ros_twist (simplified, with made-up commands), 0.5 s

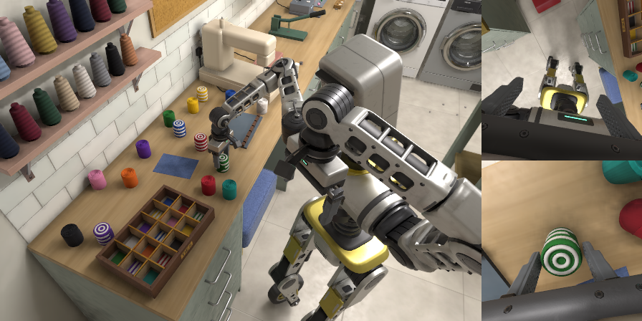R 189 -474 52, 0 0 -100, 84 54 0, 61. L 267 83 482, 0 0 -100, 0 -100 0, 110. Base. Camera 582 379 993, -34 -61 -71, -88 48 1

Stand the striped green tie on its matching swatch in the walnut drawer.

right_twist: {linear: {x: 0.001, y: 0.001, z: 0.027}, angular: {x: 0.00, y: 0.00, z: 0.02}}
right_gripper: {position: 0.037}
left_twist: {linear: {x: 0.000, y: 0.000, z: 0.000}, angular: {x: 0.00, y: 0.00, z: 0.00}}
left_gripper: {position: 0.110}
cmd_vel: {linear: {x: 0.000, y: 0.000}, angular: {z: 0.000}}
